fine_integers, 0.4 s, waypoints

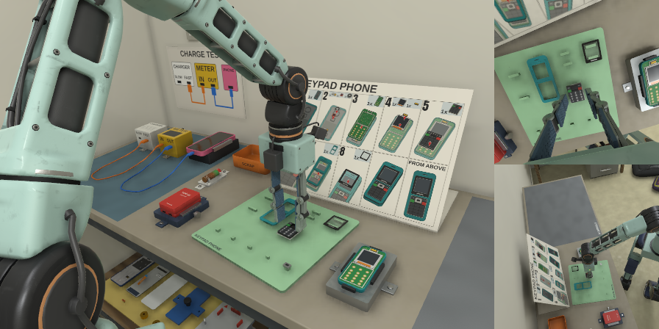R 342 -372 54, -1 0 -100, -86 -51 0, 44. Camera -275 -157 493, 88 -19 -43, -26 -96 -9
34208,-37245,5400,-27311,15509,116,4351

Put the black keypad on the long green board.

34373,-37208,3596,-27221,15618,61,4351
